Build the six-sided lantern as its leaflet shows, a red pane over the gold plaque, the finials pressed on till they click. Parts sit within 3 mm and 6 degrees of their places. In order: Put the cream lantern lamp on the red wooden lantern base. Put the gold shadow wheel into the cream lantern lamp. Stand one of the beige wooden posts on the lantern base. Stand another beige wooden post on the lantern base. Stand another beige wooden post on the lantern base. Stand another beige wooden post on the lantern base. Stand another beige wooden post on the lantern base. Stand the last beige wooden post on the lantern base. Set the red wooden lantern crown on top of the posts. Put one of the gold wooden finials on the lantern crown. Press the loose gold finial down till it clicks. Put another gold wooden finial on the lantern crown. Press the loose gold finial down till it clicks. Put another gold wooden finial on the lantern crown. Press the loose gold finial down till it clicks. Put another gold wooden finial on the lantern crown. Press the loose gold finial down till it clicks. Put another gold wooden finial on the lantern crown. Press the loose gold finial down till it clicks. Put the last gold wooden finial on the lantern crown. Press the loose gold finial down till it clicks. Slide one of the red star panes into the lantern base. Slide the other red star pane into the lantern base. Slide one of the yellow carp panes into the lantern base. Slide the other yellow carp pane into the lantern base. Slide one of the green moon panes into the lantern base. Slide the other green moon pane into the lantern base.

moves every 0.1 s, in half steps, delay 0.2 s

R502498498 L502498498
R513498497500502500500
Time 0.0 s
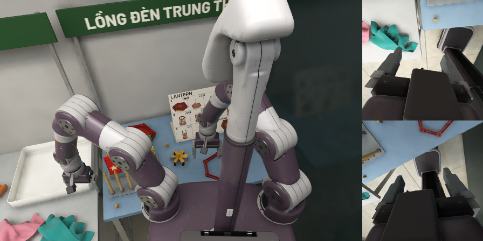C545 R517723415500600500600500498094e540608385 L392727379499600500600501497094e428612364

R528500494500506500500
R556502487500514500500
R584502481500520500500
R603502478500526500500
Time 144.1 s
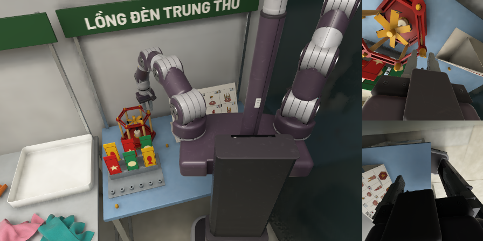C545 R625698454500600500536500407094e614574436 L439741516500600500588500548027e463634473

L500498498500500500473
L500498498
hold
hold
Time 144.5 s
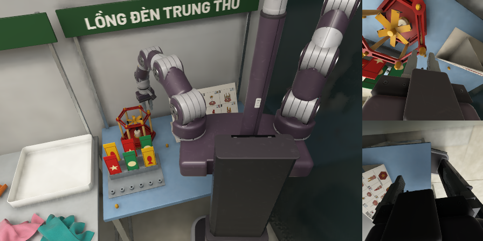C545 R625698454500600500536500407094e614574436 L439740517500600500588500548009e463633473

L500500498
L500506498
L500512498
L500516498
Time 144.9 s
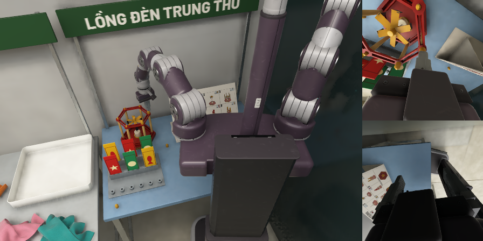C545 R625698454500600500536500407094e614574436 L439740516500600500588500548000e463634473

L501520496
L503520495500500500500
hold
L501518494
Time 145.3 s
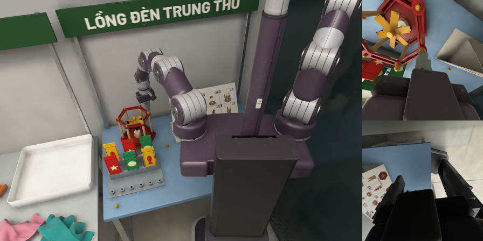C545 R625698453500600500536501407094e614574436 L439741517499600501588500548000e463635474

hold
L501514494
L501502494
L502488492
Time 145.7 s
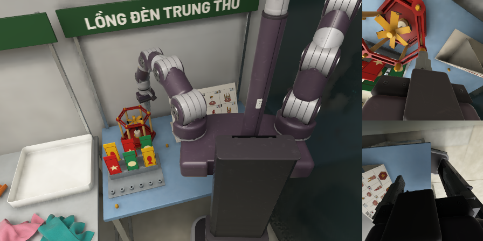C545 R625698453500600500536500407094e614574436 L439741517499600501588500548000e463635474

L497478483500498500500
L495474464500496500540
L489478434500490500540
L485484407498484500534
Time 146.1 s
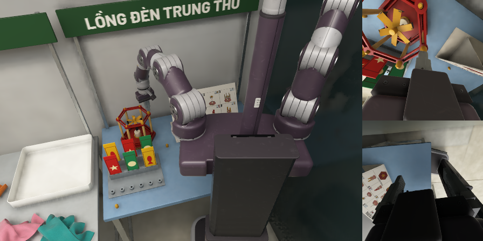C545 R625698454500600500536500407094e614574436 L438738513500600501587500549009e463629472

L481490394498480500500
L480494392500478500500
L478498389500476500500
L478500389498476500500
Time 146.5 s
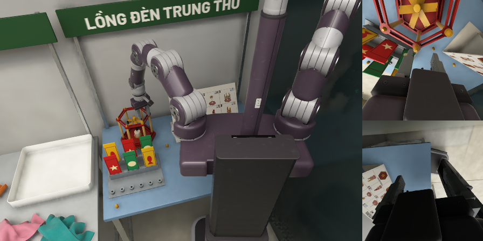C545 R625698454500600500536500407094e614574436 L434736492500600501579500561043e458619462

L476502389498474500500
L476504391498470500500
L474508390498468500500
L474510390498468500500
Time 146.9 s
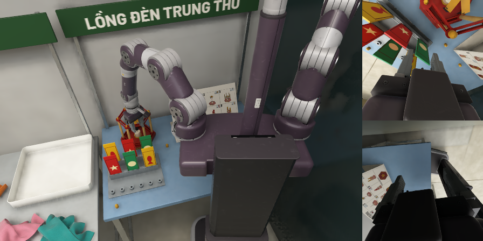C545 R625698454500600500536500407094e614574436 L429736468500600501566499576043e450615450

L471512394498466502500
L469514393498464502500
L467514393498464500500
L467512393498462500500
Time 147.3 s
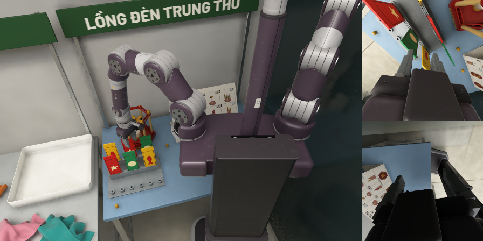C545 R625698454500600500536500407094e614574436 L422739445500600501544499590043e442615436

L467510395498462502500
L465508395498462502500
L465510395498464502500
L464516397498466500500
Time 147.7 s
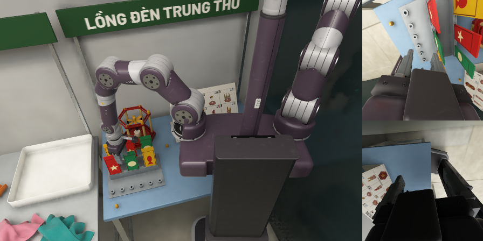C545 R625698454500600500536500407094e614574436 L416741425500600501521499598043e437617423

L466536407500468500500
L472562421498474502500
L480584439498480502500
L484598458498486502500
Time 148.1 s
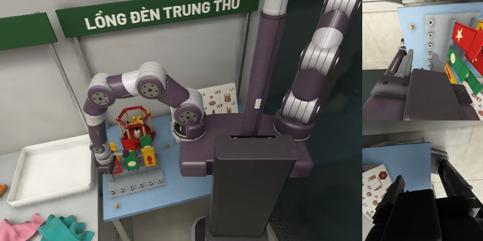C545 R625698453500600500536500407094e614574436 L409748404500600501496499600043e432623406

L489604473498492502500
L493604482500494502500
L498592489
L499576494
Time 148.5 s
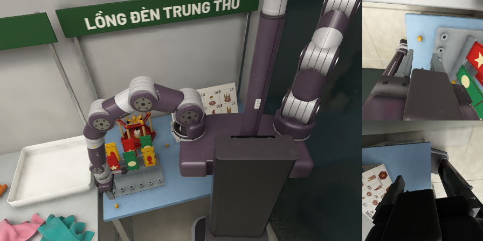C545 R625697453500600500536500407094e614574436 L406769396501600500487500599043e428643399

L498554498497500504500
L500534500
L500514500
L502504500
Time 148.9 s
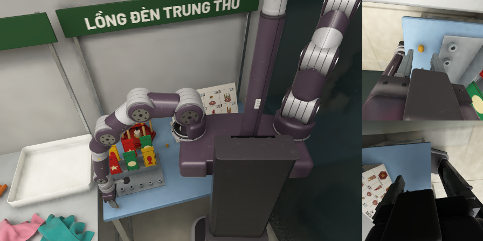C545 R625697453500600500536500407094e614574436 L405785394500600500486500599043e429662398

hold
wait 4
L502498502
hold
L502498500
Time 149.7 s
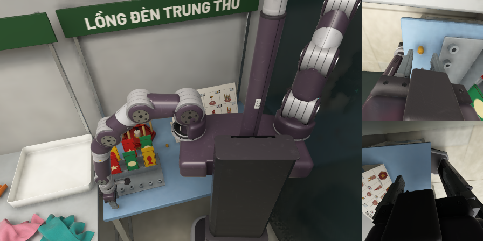C545 R625698453500600500536500407094e614574436 L405786394500600500486500599043e429663398

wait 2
L502500498
L503504496
L503506496
L505508495
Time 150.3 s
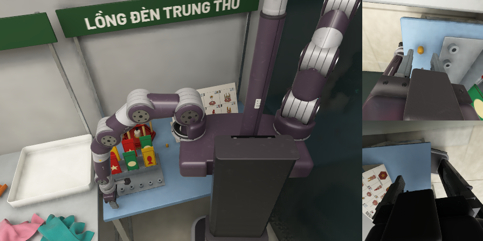C545 R625698454500600500536500407094e614574436 L405786394500600500486500599043e429663398

L505508497
L502508498
L500508500
L500510500
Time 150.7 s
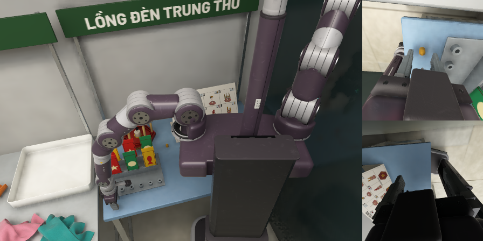C545 R625697453500600500536500407094e614574436 L406788394500600500486500599043e430665398

L502510500
L502508500
L502508500
L500508500
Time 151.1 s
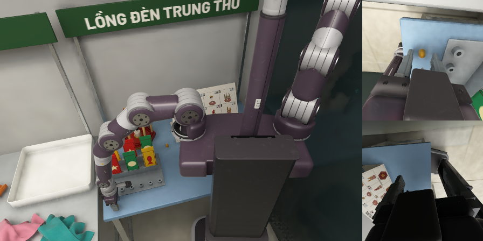C545 R625697453500600500536500407094e614574436 L406791394500600500486500599043e430668398

L502508500
L502508498
L500506498
L502502500
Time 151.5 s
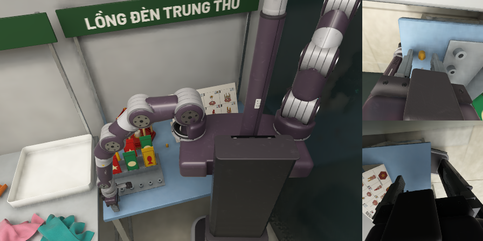C545 R625697453500600500536500407094e614574436 L406793394500600500486500599043e431670398

hold
hold
L502498500502500500460
L502498500502500500460
L502498500500500500460
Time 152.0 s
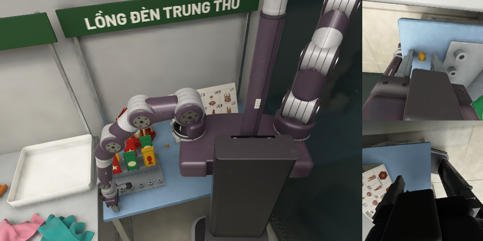C545 R625698454500600500536500407094e614574436 L406794394500600500486500599043e431671397

hold
hold
L502498500500500500465
hold
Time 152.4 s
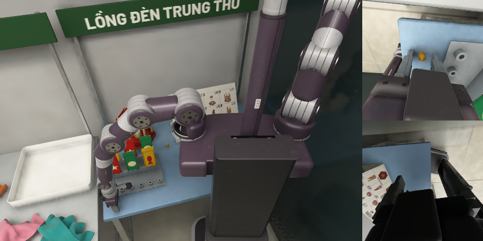C545 R625698453500600500536500407094e614574436 L406794394500600500486500599020e431671398

hold
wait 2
L502482500
L502464502
L499438512500502500500
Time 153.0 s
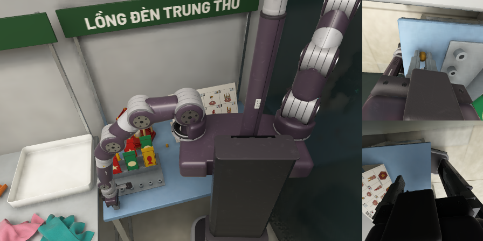C545 R625698453500600500536500407094e614574436 L406792394500600500486500599016e431669397

L503416523500506498500
L503406533500510498500
L506404540500512498500
L507406546500514498500
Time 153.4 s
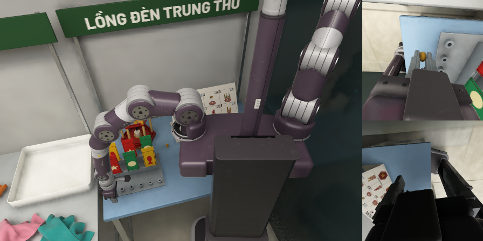C545 R625698453500600500536500407094e614574436 L406776398499600500490500600016e428652401

L505408552500516498500
L505410556500518498500
L506414560500518498500
L508424571500522498500
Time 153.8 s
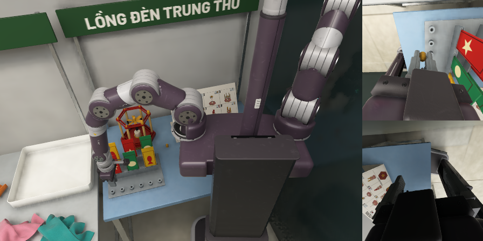C545 R625698454500600500536500407094e614574436 L407756409499600500502500600016e429632409

L506436581500526498500
L505452591502528498500
L504464599502528498500
L505474603500530498500
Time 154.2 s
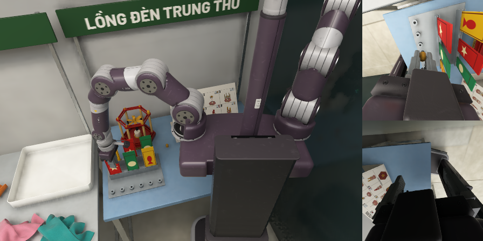C545 R625698454500600500536500407094e614574436 L408742426500600500520500598016e434620422

L505482603500530500500
L507488604502528500500
L506492606502528500500
L504494605502526498500
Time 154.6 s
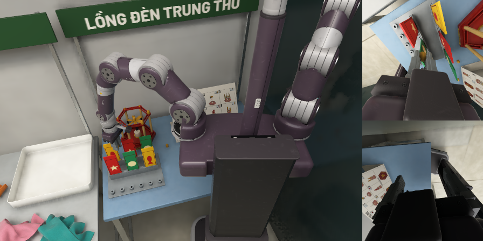C545 R625698454500600500536500407094e614574436 L409738449500600499540501592016e438618436

L504498605502524498500
L504502605502524500500
L505502601502522500500
L504502587502518500500
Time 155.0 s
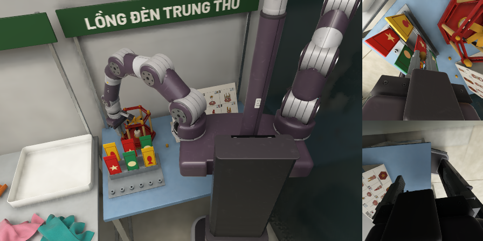C545 R625698454500600500536500407094e614574436 L410738472500600499557501582016e442623449

L502502568502514500500
L502502549502510500500
L503502535502506500500
L502500519502504500500
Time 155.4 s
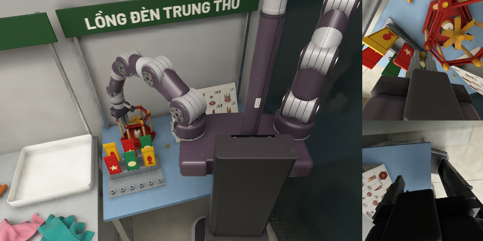C545 R625698454500600500536500407094e614574436 L410739488500600499565501576016e445629457

hold
hold
hold
hold
hold
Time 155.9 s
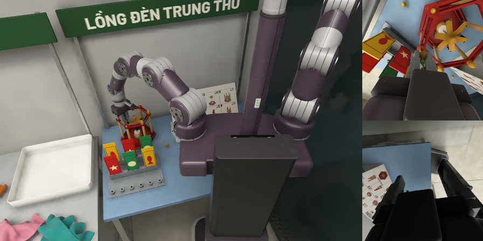C545 R625698454500600500536500407094e614574436 L410739490500600500567500575016e445630458

L501498496
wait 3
L503500496
L503504496
L501506496
L501508496
L501508496
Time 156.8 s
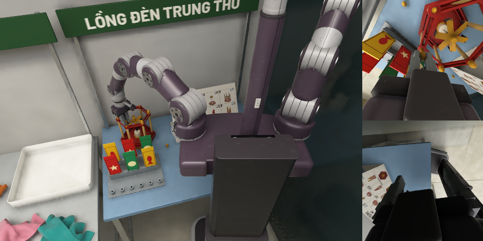C545 R625698454500600500536500407094e614574436 L410740490500600500566500575016e445631458

L501508496
L501508496
L503508496
L503508496
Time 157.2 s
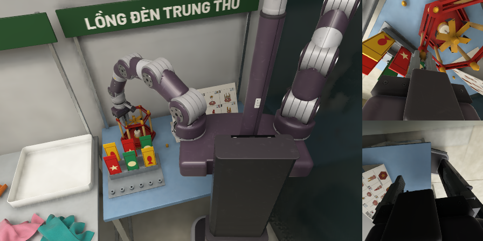C545 R625698454500600500536500407094e614574436 L410742490500600500566500575016e445632458

L502508498
L500508498
L500508498
L500508498
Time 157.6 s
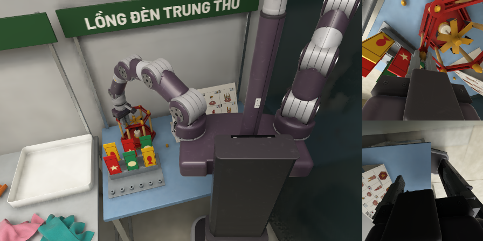C545 R625698454500600500536500407094e614574436 L410745489500600500566500575016e444635458

L502508498
L503498496
hold
hold
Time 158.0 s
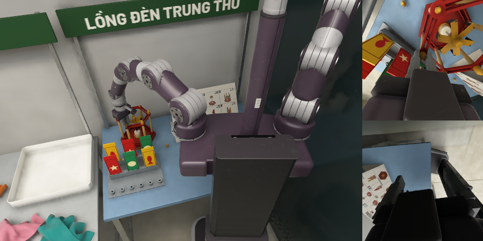C545 R625698454500600500536500407094e614574436 L410745489500600500566500575016e444636458

hold
hold
hold
hold
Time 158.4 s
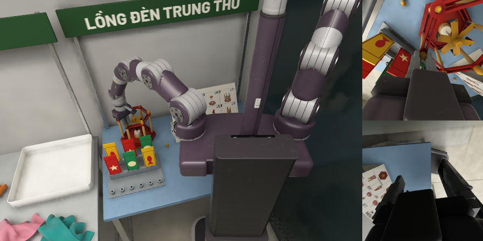C545 R625698454500600500536500407094e614574436 L410745489500600500566500575016e444635458

L502498498500500500511
hold
hold
L500488498
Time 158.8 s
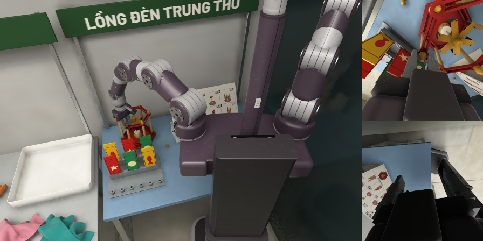C545 R625698454500600500536500407094e614574436 L410746489500600500566500575027e444636458

L500474498
L502468498
L502472498
L502482498
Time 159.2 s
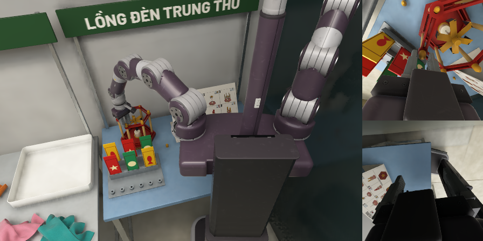C545 R625698454500600500536500407094e614574436 L410742489500600500566500575027e445633458

hold
hold
L500498498500500500473
hold
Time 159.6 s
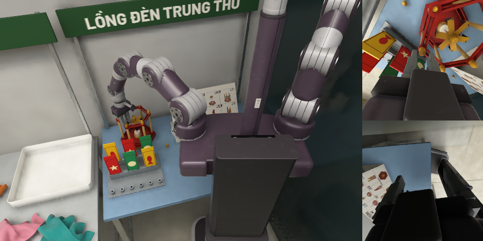C545 R625698454500600500536500407094e614574436 L410740489500600500566500575027e445630458

hold
hold
L503500496
L501506496
L500512498
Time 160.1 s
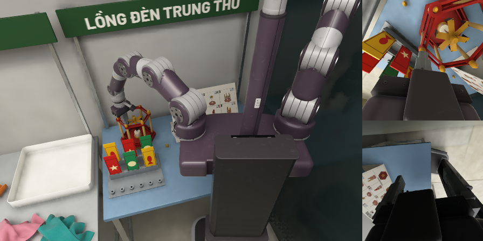C545 R625698454500600500536500407094e614574436 L410740489500600500566500575000e445630458

L500514498
L503518496
hold
hold
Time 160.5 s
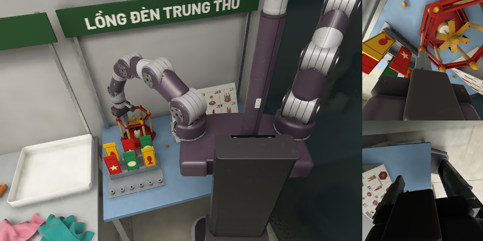C545 R625698454500600500536500407094e614574436 L410741490500600500566500575000e445632458

hold
L503502496
L505488495
L513476497500502500500
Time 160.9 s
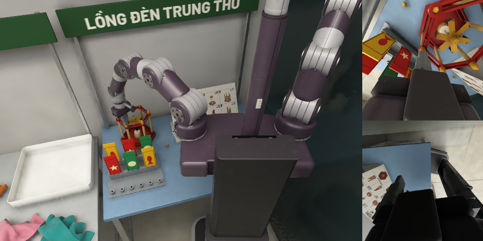C545 R625698454500600500536500407094e614574436 L410741489500600500566500575000e445632458

L529472496500504500540
L563478491500508500540
L593488487500512500534
L607498486500516500500
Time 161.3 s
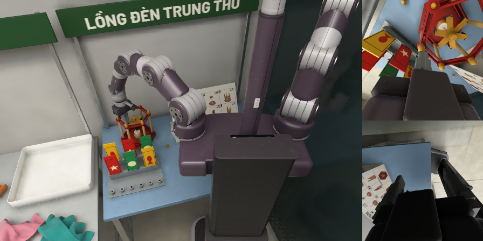C545 R625698454500600500536500407094e614574436 L415737489500600500568500573025e449624458

L611508487500520498500
L609522486500522498500
L605534487500522498500
L601544488500522498500
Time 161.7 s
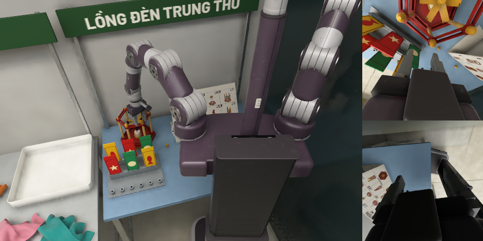C545 R625698454500600500536500407094e614574436 L438738487500600500577500564043e459619462

L597550488500522500500
L595556487500524500500
L593560487500526498500
L591562486500526498500
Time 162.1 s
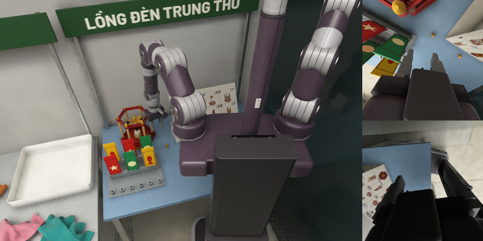C545 R625698454500600500536500407094e614574436 L459748485499600500586501550043e470625468

L591562486500526500500
L590562488500530500500
L588562488502532500500e572560529
L588562488502532500500
